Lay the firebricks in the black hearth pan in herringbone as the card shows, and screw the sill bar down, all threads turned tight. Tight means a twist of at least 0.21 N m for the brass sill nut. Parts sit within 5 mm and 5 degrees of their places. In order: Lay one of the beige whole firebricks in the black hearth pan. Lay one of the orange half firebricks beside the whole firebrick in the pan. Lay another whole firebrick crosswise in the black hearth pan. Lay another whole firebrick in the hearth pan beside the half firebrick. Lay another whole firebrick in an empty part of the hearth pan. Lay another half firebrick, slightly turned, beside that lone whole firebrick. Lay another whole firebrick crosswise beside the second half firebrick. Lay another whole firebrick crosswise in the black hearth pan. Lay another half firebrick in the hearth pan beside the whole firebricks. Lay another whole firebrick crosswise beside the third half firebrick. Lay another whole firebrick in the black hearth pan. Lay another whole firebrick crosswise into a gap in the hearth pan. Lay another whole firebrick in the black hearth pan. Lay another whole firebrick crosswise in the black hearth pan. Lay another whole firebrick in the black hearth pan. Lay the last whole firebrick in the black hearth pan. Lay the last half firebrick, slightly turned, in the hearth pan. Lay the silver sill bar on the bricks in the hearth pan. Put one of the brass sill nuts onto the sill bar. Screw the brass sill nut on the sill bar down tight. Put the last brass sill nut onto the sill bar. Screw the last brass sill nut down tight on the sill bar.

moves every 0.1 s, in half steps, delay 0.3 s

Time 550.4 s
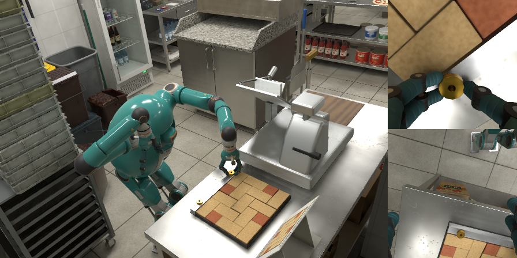C534 R425732540500600500540500592126t500425646i512574647m488574647e364709516 L513786570500600500401500513022t500520645i512481646m488483646e503729644

L500500498498614500500t500491497i500507498m500504499
L500500500498606500500t500493497i500505498m500503499
L500500500500562500500t500498500i500502500m500501500
L500500498500508500500t500501500i500499500m500499500
L498500498500450500500t500503500i500498500m500498500
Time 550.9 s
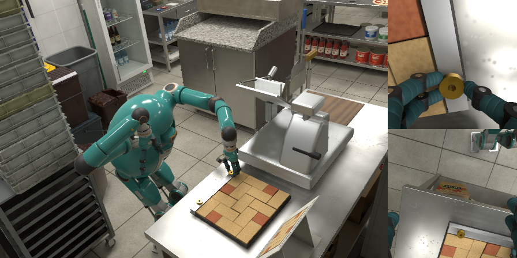C534 R425732540500600500540500592126t500425646i512574647m488574647e364709516 L513786570500600500463500593022t500520645i512481646m488483646e504729644

L498500500500408500500t500503500i500497500m500497500
L498500500500392500500t500503500i500497500m500497500
L500500500500388500500t500502500
L500500498500388500500m500497500
L500500498500388500500i500499500
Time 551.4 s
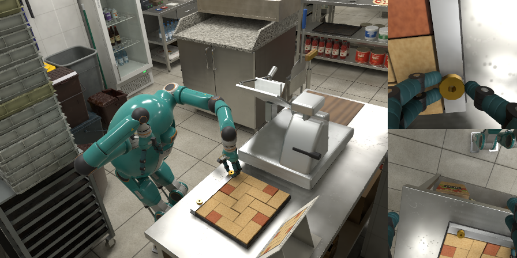C534 R425732540500600500540500592126t500425646i512574647m488574647e364709516 L513786570500600500423500564029t500524646i512478646m488480646e503729644

L500500498500388500500i500499500
L500500500500388500500i500499500m500498500
L500500500502388500500
L500500500502388500500
L500500498500388500500e500508500
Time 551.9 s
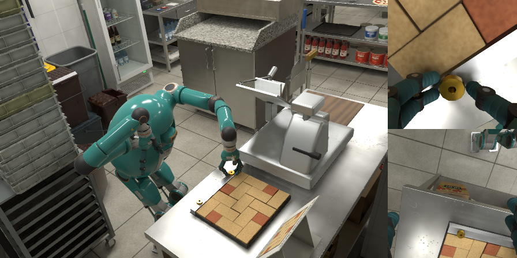C534 R425732540500600500540500592126t500425646i512574647m488574647e364709516 L513786569500600500407500463032t500525646i512476646m488477646e503729644

L502500498500388500500
L502502500500388500500
L502498500500388498500
L502500500500388500500
L502500500500388500500
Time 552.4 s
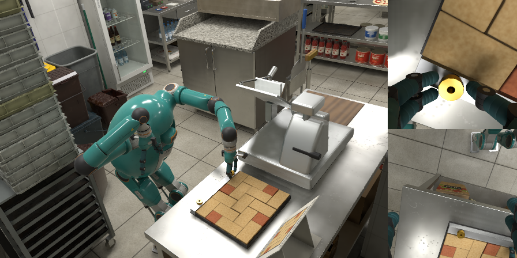C534 R425732540500600500540500592126t500425646i512574647m488574647e365710516 L513786569500600500487500401033t500525646i512476646m488476646e503730643

L502500500500388500500
L500500500500386500500
L500500502502388500500
L500500502502388500500
L500500502500388500500
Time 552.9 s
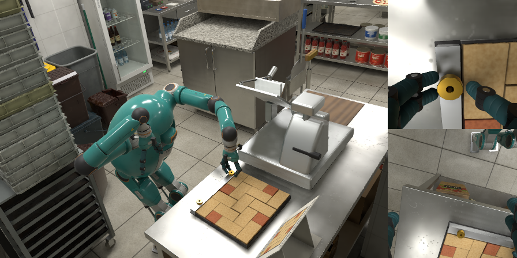C534 R425732540500600500540500592126t500425646i512574647m488574647e365710516 L514786569500600499581500441033t500525646i512476646m488476646e503729643

L500500502500388500500
L500500502500388500500
L500500500500388500500t500496500i500504500m500504500
L500500500500388500500t500495500i500505500
L498500500500396500500t500495500m500504500
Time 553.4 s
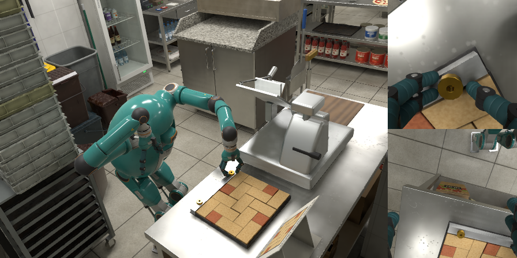C534 R425732540500600500540500592126t500425646i512574647m488574647e365710516 L514786570500600500591500542033t500525646i512476646m488476646e503729644

L500500502500436500500t500495500i500500501m500504500
L500500500500478500500t500499500i500499500m500504500
Lt500497499i500503499m500501500
Lt500494498i500506498m500503499
L500500500500508500500t500492497i500507498
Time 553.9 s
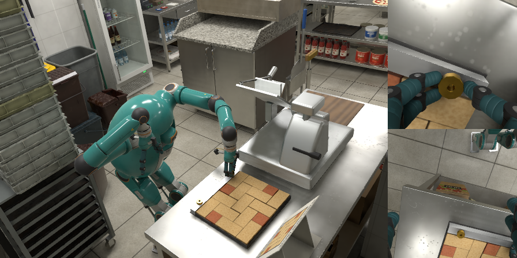C534 R425732540500600500540500592126t500425646i512574647m488574647e365710516 L514786570500600500541500591024t500521646i512478647m488481646e503728644

L500500500500546500500t500489496i500508498m500506498
L500500500500586502500t500488495i500509497m500507497
L500500500500604502500t500487496i500511497m500508498
L500500500500608500500t500487496
L498500500500608498500t500486495i500513496m500509497
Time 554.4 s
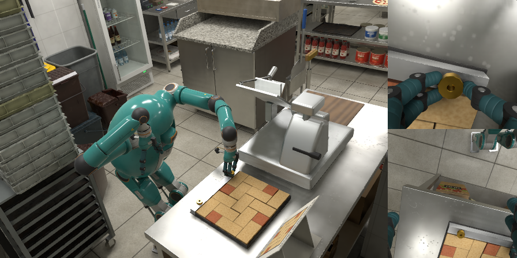C534 R425732540500600500540500592126t500425646i512574647m488574647e365710516 L514786570500600500569500573022t500519645i512480647m488482646e503729644

L498500500500608500500t500485494i500514495m500510496
L500500500500608500500m500511496
L500500500500606500500i500513496m500509497
L500500502500606500500t500486494
L500500502500608500500
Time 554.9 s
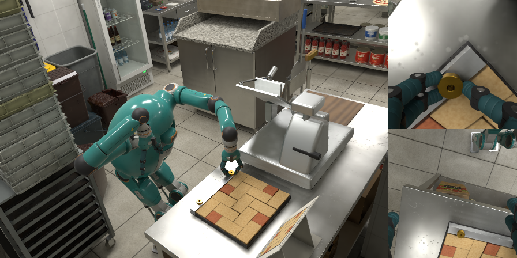C534 R425732540500600500540500592126t500425646i512574647m488574647e365710516 L514786569500600500598500479021t500519645i512480646m488482646e503729643

L502500502500608500500i500512496m500508497
L502498502500608500500t500487495
L502498502498608500500
L502498502498608500500
L502498500500606500500
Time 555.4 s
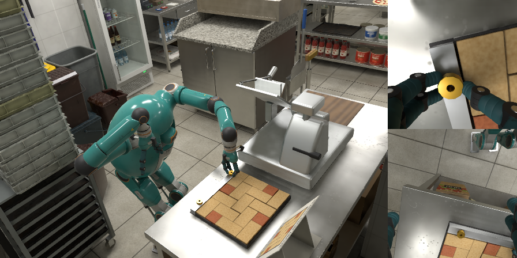C534 R425732540500600500540500592126t500425646i512574647m488574647e365710516 L513786569499600500533501406021t500519645i512480646m488482646e502729643

L504498500500606500500
L504498500498608500500
L504498500498604500500t500483493i500515495m500511496
L504498500498582500500t500476488i500521492m500517493
L504498498498560500500t500475488
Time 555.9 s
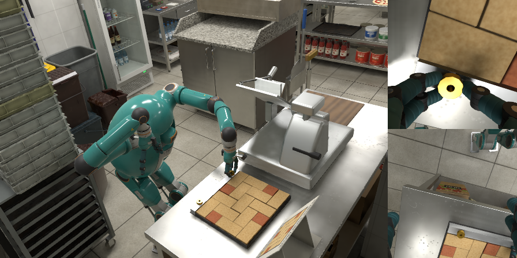C534 R425732540500600500540500592126t500425646i512574647m488574647e365710516 L513786569499600501437500423021t500519645i512480646m488482646e503729643

L504498498498552500500i500522492m500518493
L504498498498550500500t500475488
L502498498498550500500
L502498498500550500500
L502498496500550500500
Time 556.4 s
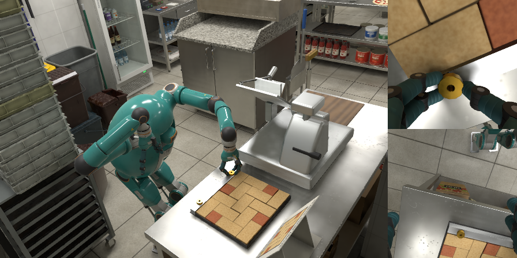C534 R425732540500600500540500592126t500425646i512574647m488574647e365710516 L513786570500600500403500474020t500519645i512481646m488483645e503729644

L502498496498548500500
L502498496498548500500
L500498496498550500500
L500498496498552500500i500522491m500515494
L500498496500552500500
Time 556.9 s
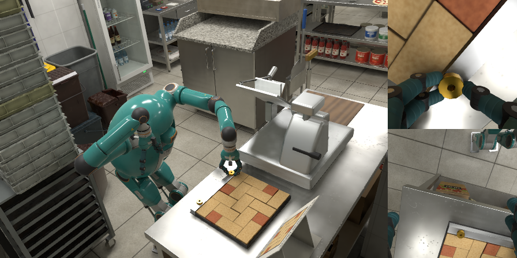C534 R425732540500600500540500592126t500425646i512574647m488574647e365710516 L513786570500600500402500521019t500519645i512480646m488485645e503729644

L500498496500550500500
L500498496500548500500
L498498496498538500500
L498498496498526500500
L498498496500520500500
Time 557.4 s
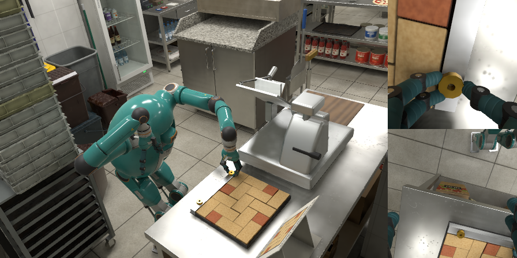C534 R425732540500600500540500592126t500425646i512574647m488574647e365710516 L513786570500600501422500562019t500519645i512480647m488486645e503729644

L498498494500518500500m500513495
L500500500500496500500
hold
hold
hold
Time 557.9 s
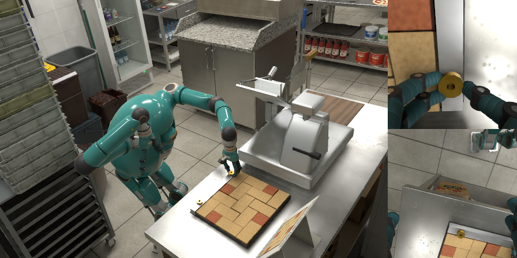C534 R425732540500600500540500592126t500425646i512574647m488574647e365710516 L513786570500600501430500572019t500518645i512480647m488485645e504729644

hold
L498498496498496500500t500483493i500515495m500509497
L498494494498492500500t500496498i500504499m500502499
L498478494t500501500i500499500m500499500
L496460494500496500500t500502500i500497500m500498500
L488448495500484500500t500502500i500496500m500497500
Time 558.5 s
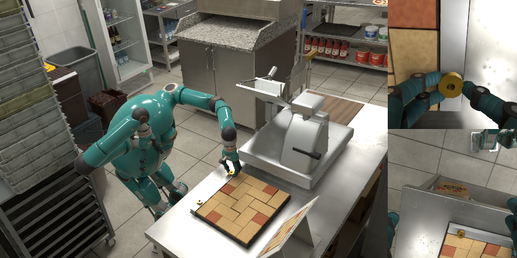C534 R425732540500600500540500592126t500425646i512574647m488574647e365710516 L513786570500600500426500568020t500519645i512480647m488485646e504729644

L482448495500470500500t500504500i500496500m500494500
L478446493500458500500t500512500i500489500m500486501
L475444490500448500500t500519500i500482500m500479501
L471442490500444500500t500519500i500482500m500479501
L471442490500444500500
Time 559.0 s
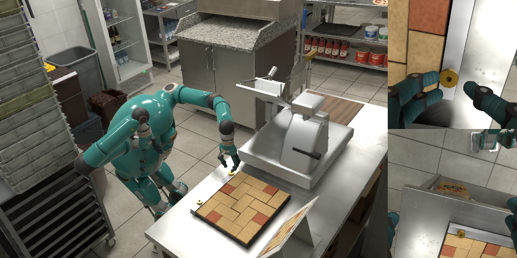C534 R425732540500600500540500592126t500425646i512574647m488574647e365710516 L510773569500600500414500551031t500525645i512475647m488478646e501722642

L471442490500444502500
L473444490500446502500
L476454493500456500500
L484468495500468500500t500501500
L492482496500482500500
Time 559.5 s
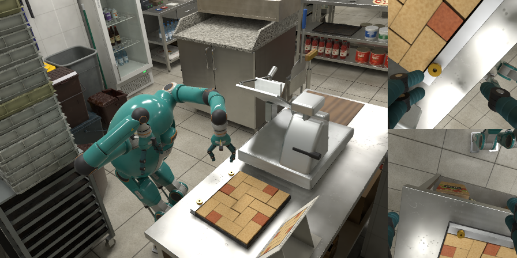C534 R425732540500600500540500592126t500425646i512574647m488574647e365710516 L502757566500600499400500500069t500543645i512458647m488458647e496713639

hold
hold
hold
hold
hold
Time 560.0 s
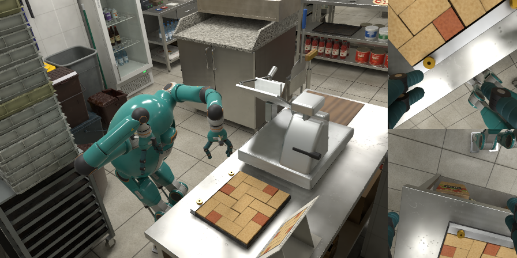C534 R425732540500600500540500592126t500425646i512574647m488574647e365710516 L500752565500600499401500484070t500544645i512457647m488458647e494710638

hold
hold
hold
hold
hold
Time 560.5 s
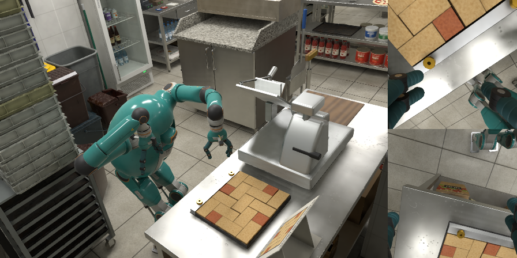C534 R425732540500600500540500592126t500425646i512574647m488574647e365710516 L500752565500600499401500484070t500544645i512457647m488458647e494710638

hold
hold
hold
hold
hold
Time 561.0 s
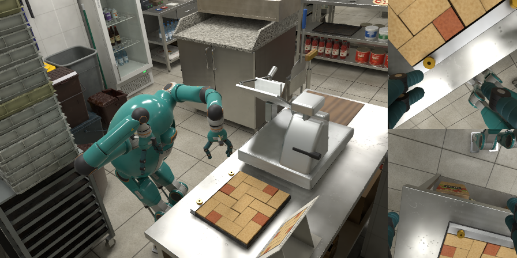C534 R425732540500600500540500592126t500425646i512574647m488574647e365710516 L500752565500600499401500484070t500544645i512457647m488458647e494710638

done
